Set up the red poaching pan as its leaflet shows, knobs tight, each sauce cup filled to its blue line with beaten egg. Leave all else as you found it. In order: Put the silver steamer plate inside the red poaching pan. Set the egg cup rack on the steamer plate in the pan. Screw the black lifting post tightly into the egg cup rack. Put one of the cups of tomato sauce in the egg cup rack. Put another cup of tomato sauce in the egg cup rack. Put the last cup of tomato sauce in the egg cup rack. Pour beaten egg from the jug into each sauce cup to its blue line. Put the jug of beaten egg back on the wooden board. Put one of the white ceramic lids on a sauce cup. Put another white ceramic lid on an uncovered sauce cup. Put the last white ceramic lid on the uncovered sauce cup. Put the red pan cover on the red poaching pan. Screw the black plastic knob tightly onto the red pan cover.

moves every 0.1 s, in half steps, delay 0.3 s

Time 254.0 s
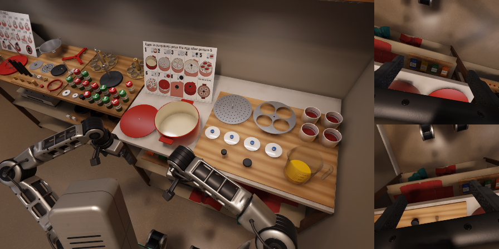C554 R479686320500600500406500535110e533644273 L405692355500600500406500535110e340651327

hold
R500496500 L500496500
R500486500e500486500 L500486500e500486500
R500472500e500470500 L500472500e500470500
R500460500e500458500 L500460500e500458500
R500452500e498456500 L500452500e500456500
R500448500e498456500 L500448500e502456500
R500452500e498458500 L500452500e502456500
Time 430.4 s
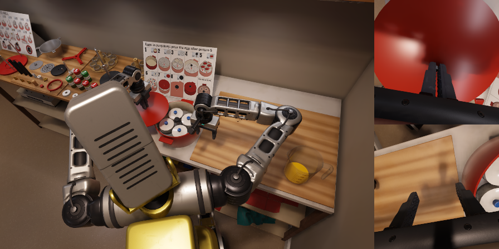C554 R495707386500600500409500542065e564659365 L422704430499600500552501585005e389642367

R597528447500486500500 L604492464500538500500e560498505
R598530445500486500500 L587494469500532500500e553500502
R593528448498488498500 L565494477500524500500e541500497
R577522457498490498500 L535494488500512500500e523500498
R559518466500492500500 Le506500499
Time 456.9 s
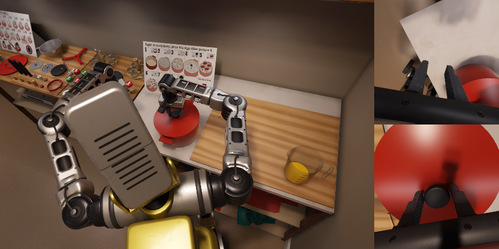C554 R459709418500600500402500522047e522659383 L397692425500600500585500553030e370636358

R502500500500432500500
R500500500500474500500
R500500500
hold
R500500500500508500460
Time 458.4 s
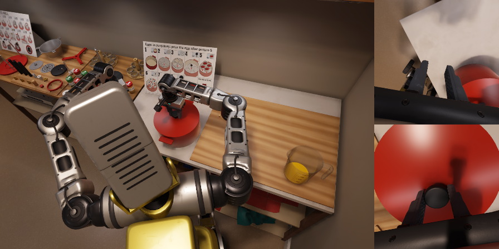C554 R459710418500600500410500543038e522659383 L397692425500600500585500553030e370636358

R500500500500614500500
R500500500500614498500
R500500500500614498500e496512499
R500500500500614500500
R500500500502614500500
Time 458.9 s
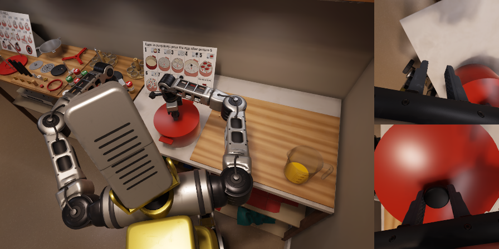C554 R459710418500600500502500600038e522660383 L397692425500600500585500553030e370636358

R500500500502616500500
R500500500500616500500
R500500500500614498500
R500500500500614498500
R500500500500614498500
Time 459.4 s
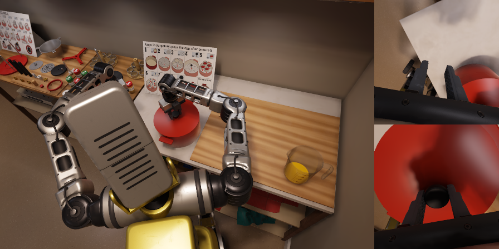C554 R459710418500600500582500557038e522663383 L397692425500600500585500553030e370636358

R500500500500614498500
R500500500500614498500
R500500500500614500500
R500500500500614500500
R500500500500616500500
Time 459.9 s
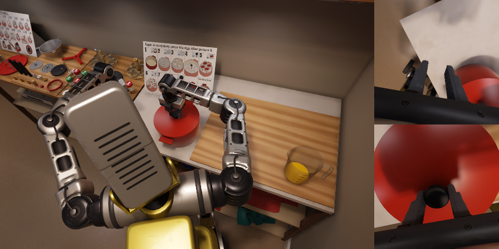C554 R459710418500600500586500448038e522664383 L397692425500600500585500553030e370636358

R500500500500608500500
R500500500500568500500
hold
R500500500500504500500
hold
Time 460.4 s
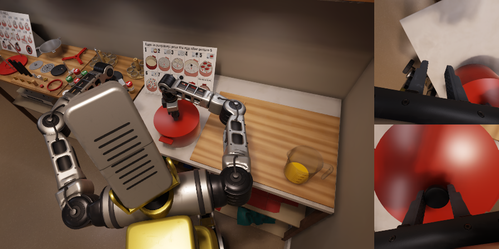C554 R459710418500600500503500400038e521666383 L397692425500600500585500553030e370636358

hold
R500500500500456500510
R500500500500412500509
R500500500500394500500
R500500500500394500500
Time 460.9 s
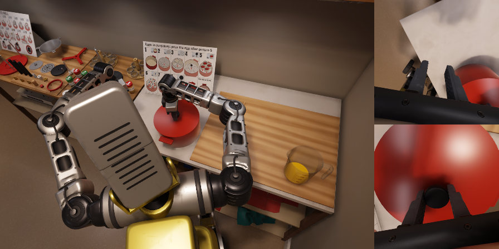C554 R459710418500600500502500400038e521666383 L397692425500600500585500553030e370636358

R500500500500394500500
R500500500500394500500
R500500500500392500500
R500500500500392500500
R500500500500394500500
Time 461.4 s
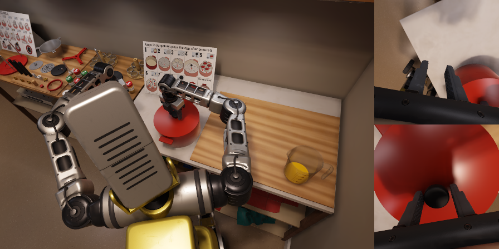C554 R459710418500600500583500444047e522664383 L397692425500600500585500553030e370636358

R500500500500394500500
R500500500500392500500
R500500500500392500500
R500500500500394500500
R500500500500394500500
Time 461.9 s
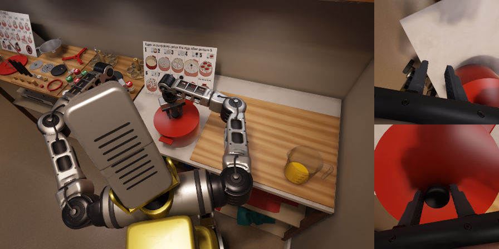C554 R459710418500600500593500538047e522663383 L397692425500600500585500553030e370636358

R500500500500394500500
R500500500500392500500
R500500500500392500500
R500500500500394500500
R502500500500394500500
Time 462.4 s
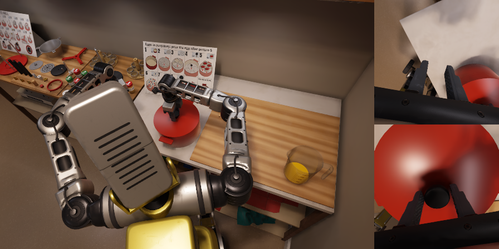C554 R459710418500600500521500598047e522661383 L397692425500600500585500553030e370636358

R502500500500392500500
R500500500500392500500
R498500500500394500500
R500500500500394500500
R500500500498400500500
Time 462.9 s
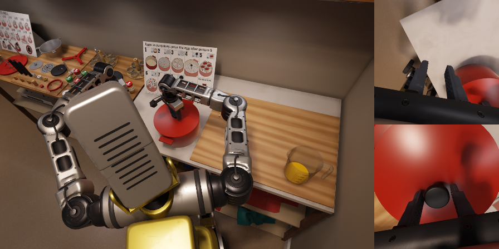C554 R459710418500600500430500571047e522660383 L397692425500600500585500553030e370636358

R500500500500436500500
R500500500500476500500
hold
hold
R498500500500508500460
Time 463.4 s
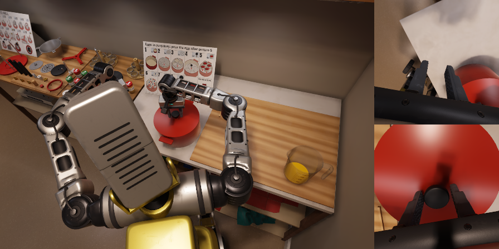C554 R459710418500600500400500503047e522659383 L397692425500600500585500553030e370636358

R500500500500540500460
R500500500500574500460
R500500500500594500490
R500504500500598500490
R500510500500598500490
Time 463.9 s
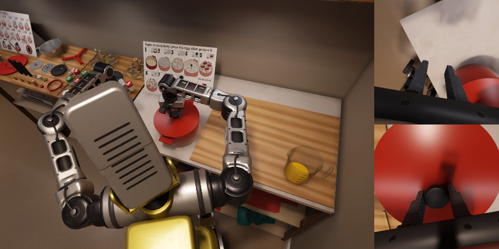C554 R459710418500600500402500521038e522659383 L397692425500600500585500553030e370636358

R500514500500596500500
R500514500500596500500
R500514500500598500500
R500514500500598500500
R500512500500596500500
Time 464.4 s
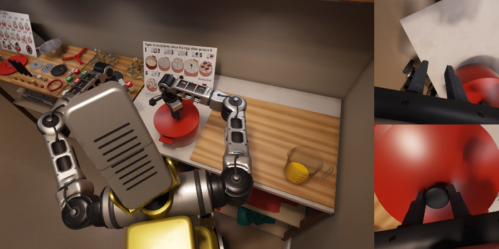C554 R459710418500600500447500585038e522660383 L397692425500600500585500553030e370636358

R500512500500596500500
R500512500500598500500
R500512500500598500500
R500512500500596500500
R500512500500596500500
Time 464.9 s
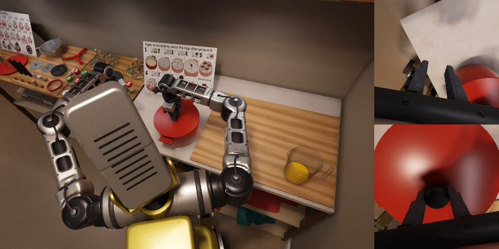C554 R459710418500600500541500591038e522661383 L397692425500600500585500553030e370636358

R500512500500598500500
R500510500500598500500
R500512498498596500500
R500512498498596500500
R500512498500598500500
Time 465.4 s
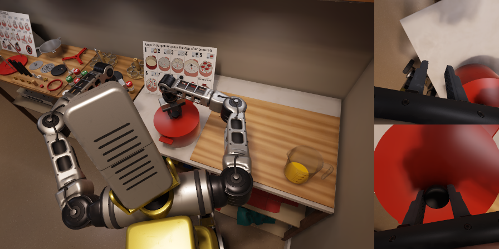C554 R459710418500600501594500534038e522662383 L397692425500600500585500553030e370636358

R500510500500598500500
R500512500498596500500
R500512500498598500500
R500512500500598500500
R500510500500600500500
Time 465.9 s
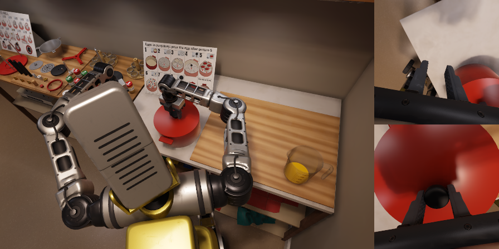C554 R459710418500600501581500441038e522663383 L397692425500600500585500553030e370636358

R500510500500602500500
R500508500500578500500
R500508500500538500500
hold
R500506500498506500500
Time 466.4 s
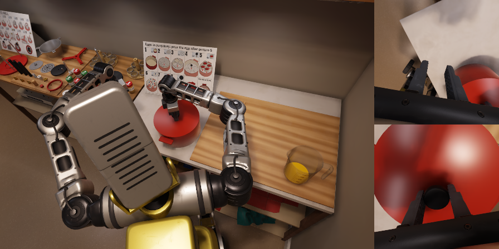C554 R459711418500600501509501400039e521665383 L397692425500600500585500553030e370636358

hold
R500500500500500500527
hold
hold
hold
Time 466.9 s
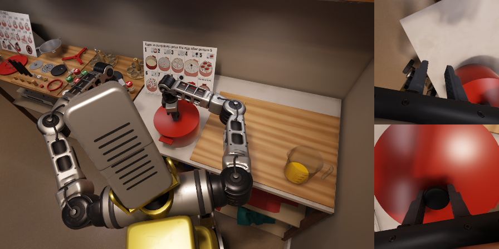C554 R459711418500600500500500400038e521665383 L397692425500600500585500553030e370636358

hold
R500486498500502500500
R505466497498504500500
R517446485
R532436469500500500500e541464497
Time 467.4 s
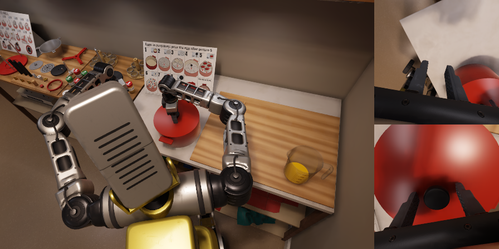C554 R459711418500600500500500400065e521665383 L397692425500600500585500553030e370636358

R546434458e562444493
R554440451e570438486 Le500500500
R549452454e560442483
R539464463e550454481
R525478476e529468487
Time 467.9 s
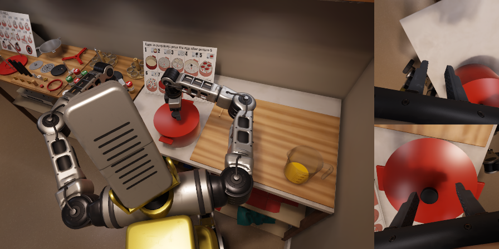C554 R465697412500600501499501400065e529657382 L397692425500600500585500553030e370636358

R510492490
hold
hold
hold
hold
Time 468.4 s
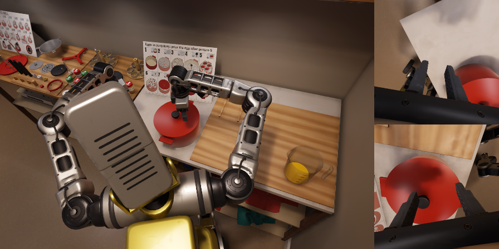C554 R474689404500600500499500400065e540647378 L397692425500600500585500553030e370636358

hold
hold
hold
hold
hold
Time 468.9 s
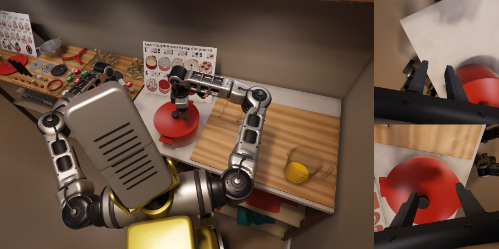C554 R474689404500600500499500400065e540647379 L397692425500600500585500553030e370636358

hold
hold
hold
hold
hold
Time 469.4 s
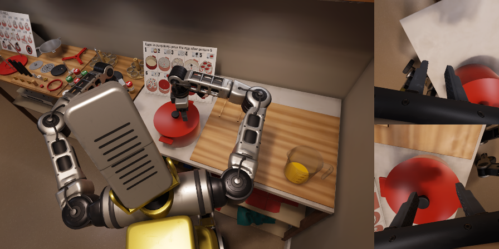C554 R474689404500600500499500400065e540647379 L397692425500600500585500553030e370636358

hold
hold
hold
hold
hold
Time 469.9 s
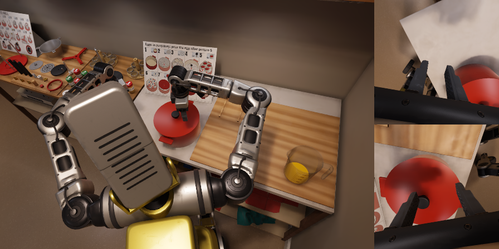C554 R474689404500600500499500400065e540647379 L397692425500600500585500553030e370636358

done
